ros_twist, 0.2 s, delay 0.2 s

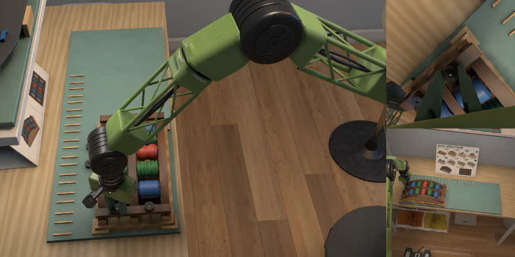R 930 310 856, 0 0 -100, 96 -27 0, 25. Base. Camera 646 1051 2001, 8 -68 -73, -99 -13 1

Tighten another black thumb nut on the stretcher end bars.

twist: {linear: {x: 0.000, y: 0.000, z: 0.000}, angular: {x: 0.00, y: 0.00, z: 0.00}}
gripper: {position: 0.037}
cmd_vel: {linear: {x: 0.000, y: 0.000}, angular: {z: 0.00}}
